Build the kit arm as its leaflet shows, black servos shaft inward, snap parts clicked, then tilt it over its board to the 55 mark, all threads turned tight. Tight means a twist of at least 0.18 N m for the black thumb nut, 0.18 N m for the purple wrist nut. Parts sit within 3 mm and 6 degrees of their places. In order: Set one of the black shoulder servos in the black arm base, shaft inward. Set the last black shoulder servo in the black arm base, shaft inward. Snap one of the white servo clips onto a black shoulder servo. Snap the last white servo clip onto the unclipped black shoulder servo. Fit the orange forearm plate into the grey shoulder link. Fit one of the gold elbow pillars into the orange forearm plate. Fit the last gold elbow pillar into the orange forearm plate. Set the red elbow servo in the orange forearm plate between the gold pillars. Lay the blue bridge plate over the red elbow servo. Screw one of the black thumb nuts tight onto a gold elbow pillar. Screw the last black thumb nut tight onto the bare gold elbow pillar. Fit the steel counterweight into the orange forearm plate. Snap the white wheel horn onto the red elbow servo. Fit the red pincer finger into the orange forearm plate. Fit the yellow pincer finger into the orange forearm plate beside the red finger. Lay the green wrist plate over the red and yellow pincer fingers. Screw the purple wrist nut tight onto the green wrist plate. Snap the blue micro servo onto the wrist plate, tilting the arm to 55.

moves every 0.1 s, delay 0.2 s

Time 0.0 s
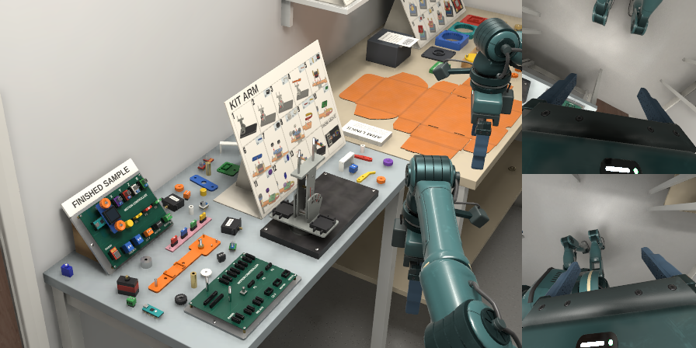C533 R600694566500600501521499598110e669669576 L563722501500600500479500402110e564679427

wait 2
R502501503500502501500
R504502508499505501500
R507503513498507502500
R509505518497510503500
R511507522496513503500
R513510525495515503500
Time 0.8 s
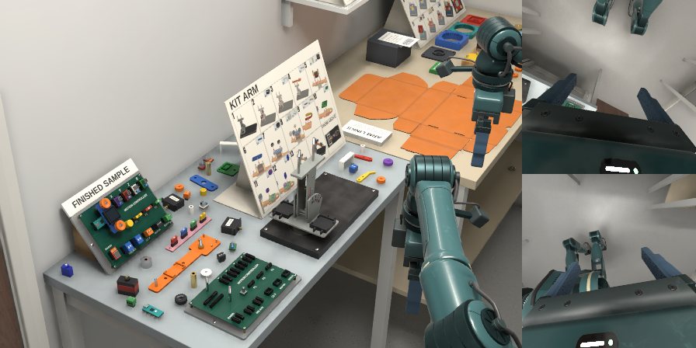C533 R602695570498600499529502596110e673673579 L563722501500600500479500402110e564679427

R513514527494516503500
R513519528492518503500
R512524528491519502500
R510529526491518501500e513536519
R506532522491517500500e508540521
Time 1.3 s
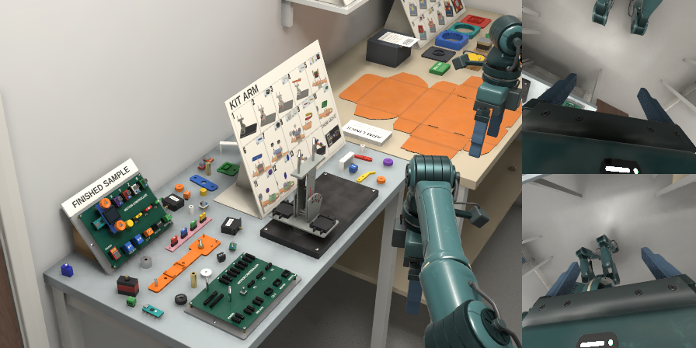C533 R609703584489599488557516581110e682687587 L563722501500600500479500402110e564679427

R501536519490517499500e503542521
R496538515490515498500e498541520
R490539509490513497500e491540520
R484538503491511495500e483539520
R479537497493510494500e476536519
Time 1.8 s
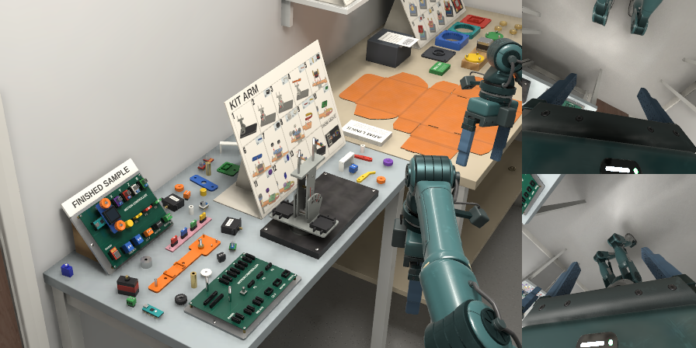C533 R610722595484595473578528555110e683710598 L563722501500600500478500402110e564679427

R475533492496508493500e472531517
R472528488498506494500e468527516
R470524484500505493500e464521513
R470519482503504494500
R471516481505503494500e462508507
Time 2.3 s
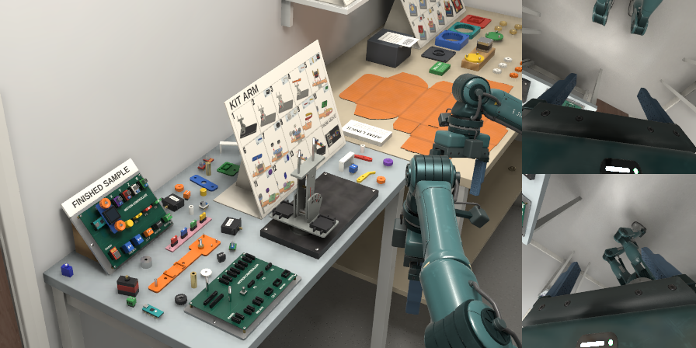C533 R597741592490594466589523539110e667726607 L563722501500600500479500402110e564679427

R472511480507503495500e463502505 Le500498500
R475507481508503496500e466497502
R477504482510503497500e467492501 Le501500500
R480503485510502497500e470490499
R483500488510502498500e474489498
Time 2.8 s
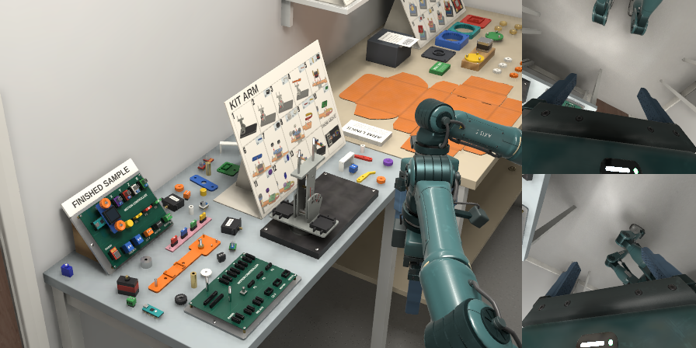C533 R583747581498597478593510535110e647726609 L563722501500600499479499402110e564679427

R486499490509503499500e481488498
R489499491508503500500e483489497
R491499493507502501500e487490497
R493499495506501500500e490493498
R496499497504501500500e493494498
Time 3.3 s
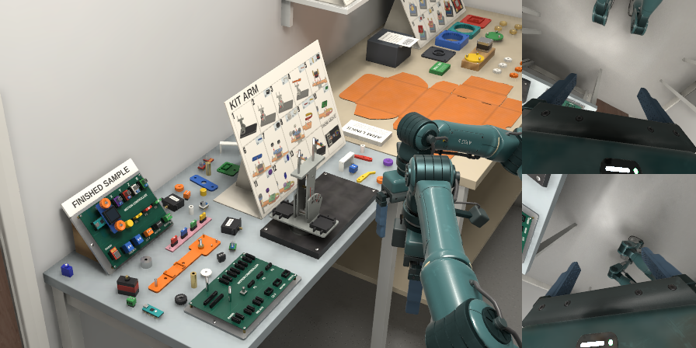C533 R575747575500600495595501531110e636720608 L563722501500600500479500402110e564679427

R498499499502501500500
hold
R500500500
hold
hold
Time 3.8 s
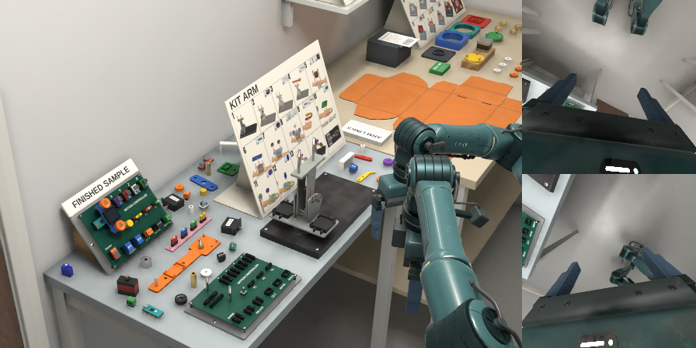C533 R573747574500600500595500530110e634719607 L563722501500600500479500402110e564679427

L500493500
L500487500
L501490500
L500496500
hold
hold
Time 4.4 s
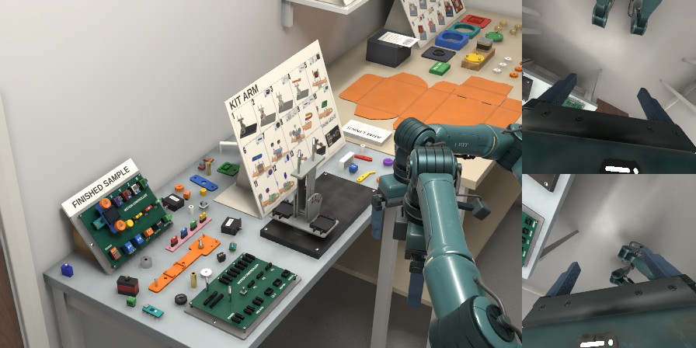C533 R573747574500600500595500530110e634719607 L563718501500600500479500402110e565678428

hold
B504498496
B512494489
B520490481
B528485473
B535481466
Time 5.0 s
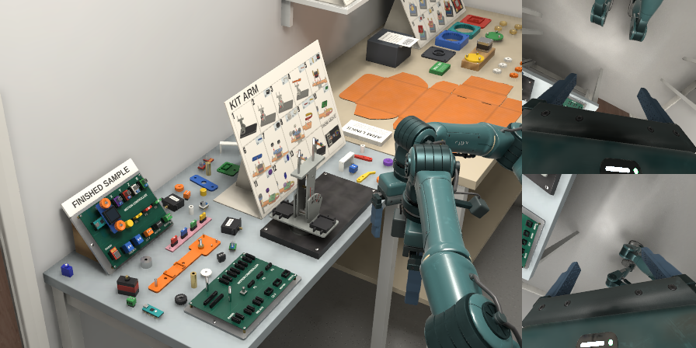C533 R572747578500600500596500528110e635719611 L561718505500600500476500403110e560678434

B542478460
B547475454
B552471448
B555469446
B558468443
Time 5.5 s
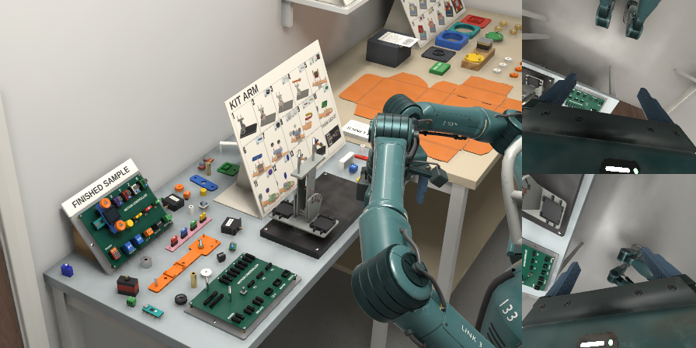C533 R570747605500600500599500513110e637719629 L549718534500600500462500407110e536678466

B560467441
B560466440
B560466441
B559467442
B556469445
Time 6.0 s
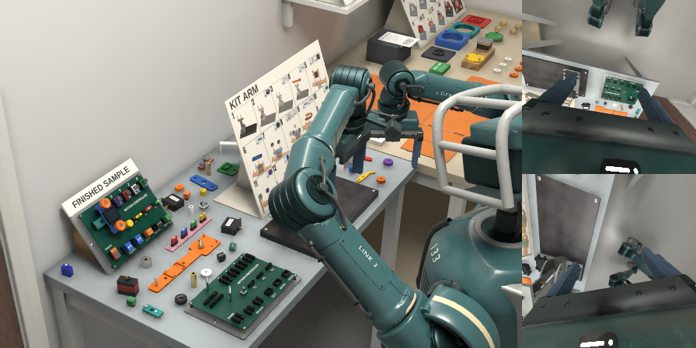C533 R575747644500600500600500491110e646719654 L539718580500600500443500418110e511678517

B552471448
B547474454
B542478459
B535482466
B528485472
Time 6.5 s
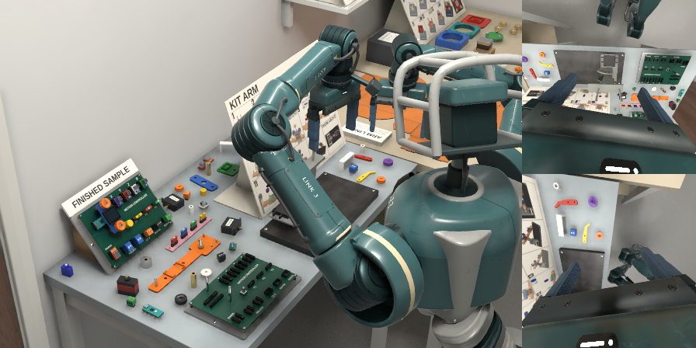C533 R587747678500600500596500472110e657719673 L538718622500600499428499430110e499678564

B521489480
B513494488
hold
R500499499 L500500499
hold
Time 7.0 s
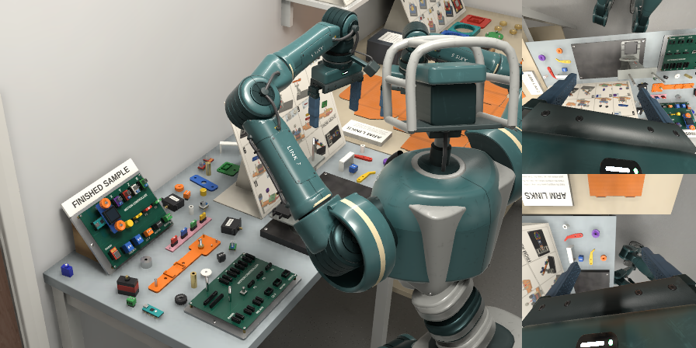C533 R593747691500600500593500464110e662719679 L540718640500600499423499437110e497678581

hold
hold
hold
L498500499500500500460
L489502498498497499460
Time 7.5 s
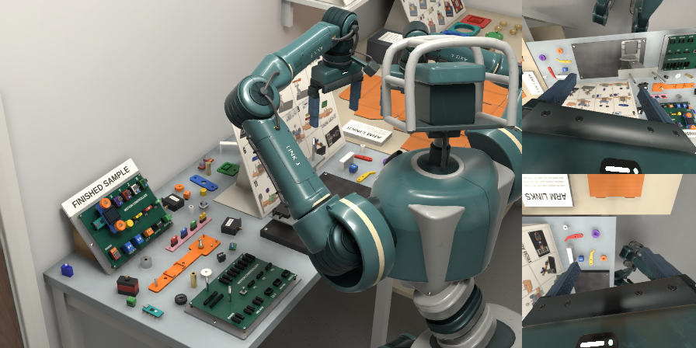C533 R593747691500600500593500464110e662719679 L540718639500600500423500436110e497678580

L477505496497494497460
L461509493495490495460
L449511490494487493464
L443512490493485492500e469517479
L441512489493485492500e472517478
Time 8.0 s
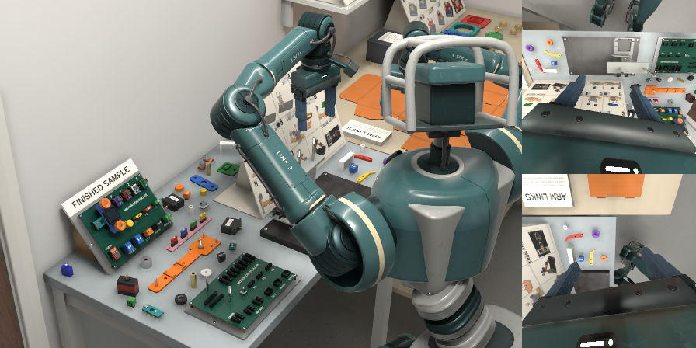C533 R593747691500600500593500464110e662719679 L525722636507600493432500426072e486684575

L442509489493485491500e476518480
L444506490494485491500e480517483
L454501493496488493500e487512488
L466497495497492495500
L479496496498495497500
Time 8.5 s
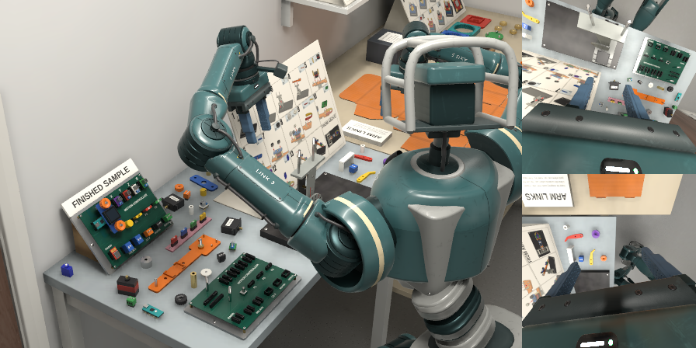C533 R593747691500600500593500464110e662719679 L495726630527596487455501411054e474692565

L485499498499496498500
L481509497498495497500
L475523496498494496500
L482542498499495497500
L493557500e487522492
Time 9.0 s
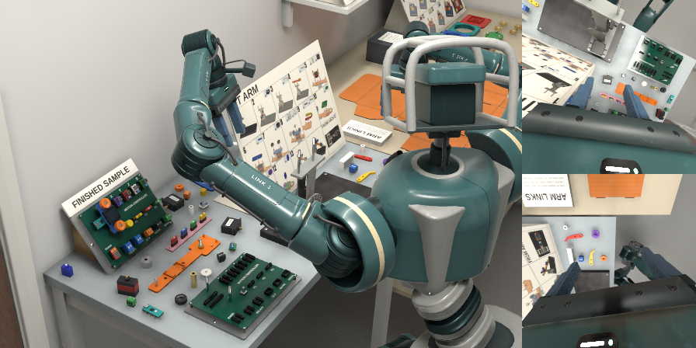C533 R593747691500600500593500464110e662719679 L483730628534593487464500407054e471697563

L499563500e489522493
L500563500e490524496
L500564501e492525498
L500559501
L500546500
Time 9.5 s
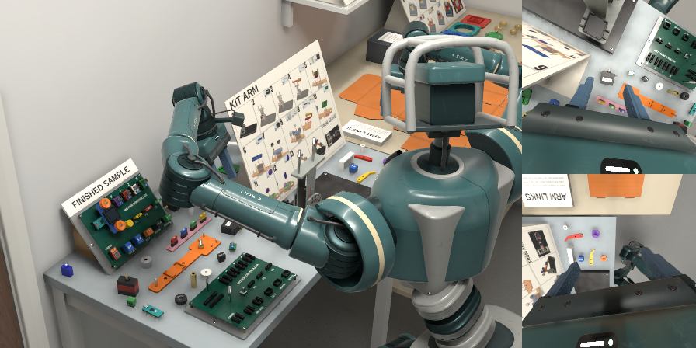C533 R593747691500600500593500464110e662719679 L481763628535593487466500406054e465710560

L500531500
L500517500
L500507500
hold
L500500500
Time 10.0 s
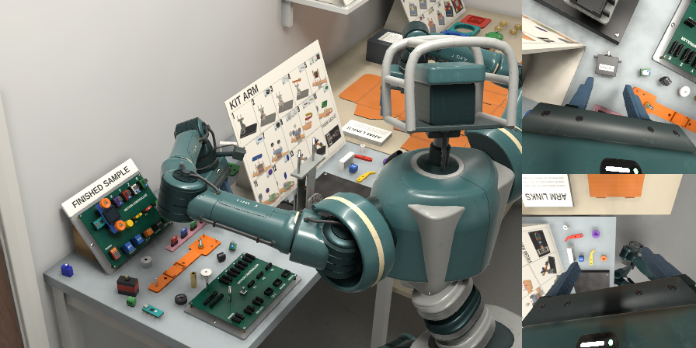C533 R593747691500600500593500464110e662719679 L482779628535593487466500406054e464717561

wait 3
L509499498500498500511
L518498496500497500500
L521498495500497500500
L519499495500497500500
L511500497
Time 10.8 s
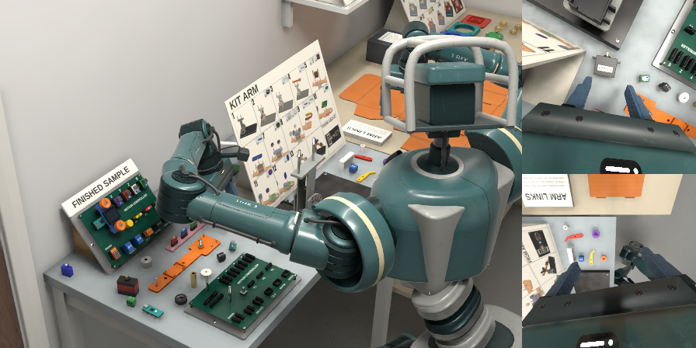C533 R593747691500600500593500464110e662719679 L486778626535593488468500405065e463716559

L503500499500499500500
L500501500
hold
hold
hold
hold
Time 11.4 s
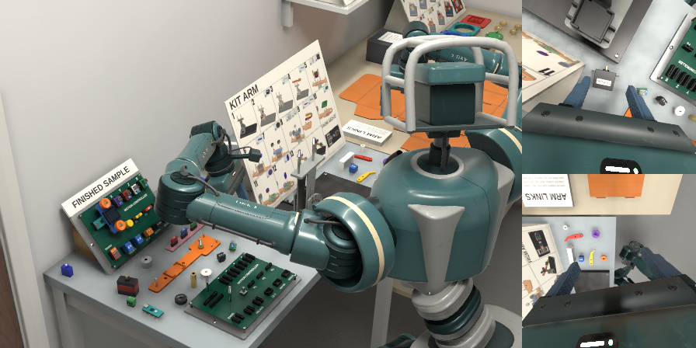C533 R593747691500600500593500464110e662719679 L490778625536593489471500404065e463716558

L501509500
L501517500500500499500
L501517500
L500511500
L500506500
hold
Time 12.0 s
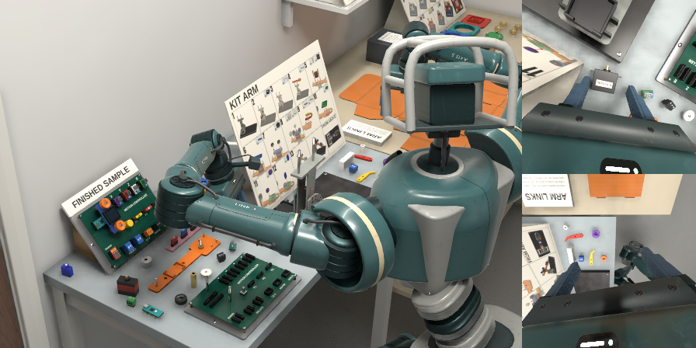C533 R593747691500600500593500464110e662719679 L491784625536592489471500404065e463719558

hold
L500500500
hold
hold
L500500500500500500463
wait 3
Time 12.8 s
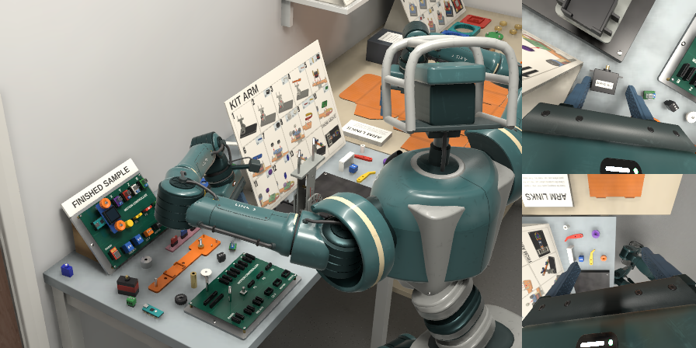C533 R593747691500600500593500464110e662719679 L491785625536593489471500404054e463720559

hold
hold
hold
hold
L500487500e501491499
L500472500e502484498
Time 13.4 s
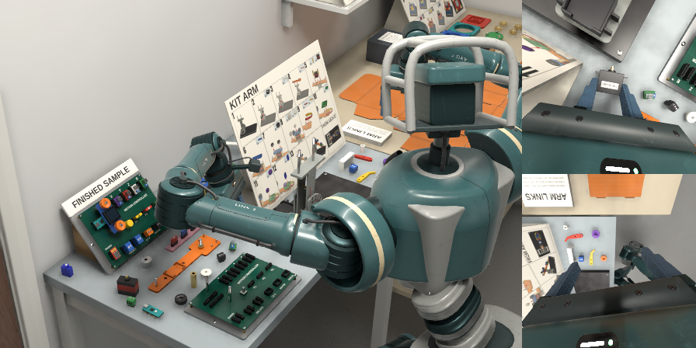C533 R593747691500600500593500464110e662719679 L491785625536593489471500404039e463720559

L500456500e503479496
L502445500500501500500
L508439502500503500500
L516442504499506500500
L529456508499511500500
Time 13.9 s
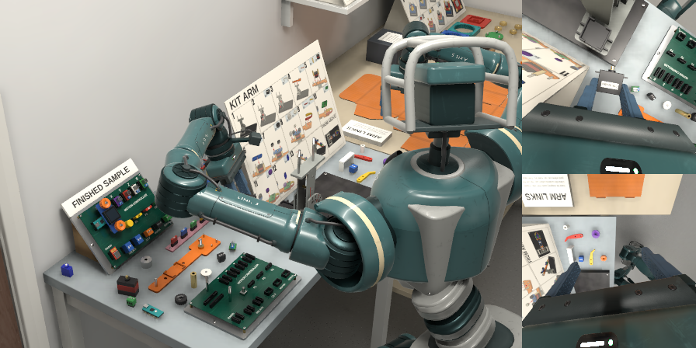C533 R593747691500600500593500464110e662719679 L492761626536593489469501405039e465709558

L540476511500514500500e516482527
L539509512500514500500e512496527
L531534510500512500500e506512524
L519539506500507499500e502516516
L509530503
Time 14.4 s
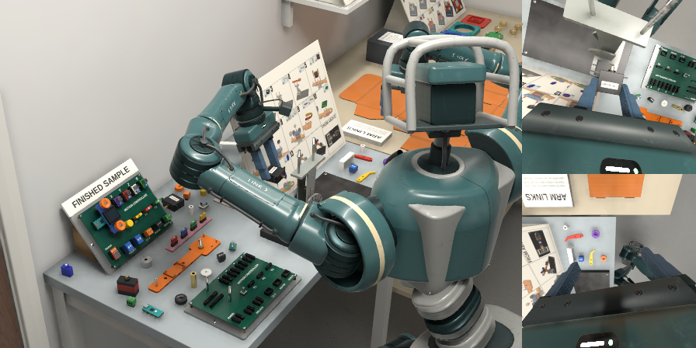C533 R593747691500600500593500464110e662719679 L509756632532593480449500414039e471705570

L503518501501501500500
L500509500
L500504500500500500500
hold
hold
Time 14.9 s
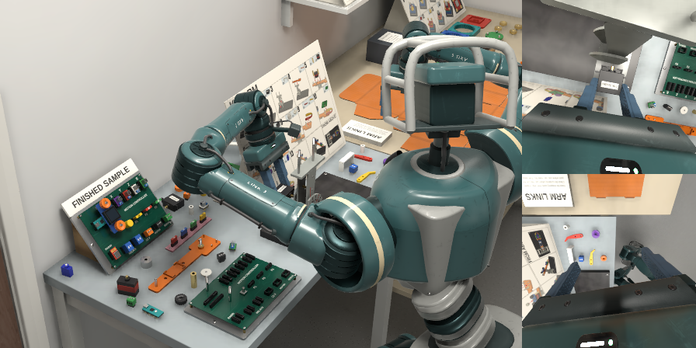C533 R593747691500600500593500464110e662719679 L512765632532593480446500416039e471709573

L500500500
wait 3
L502506497500502500500
L504511495500503500500
L503512496
L502510497
L501508499
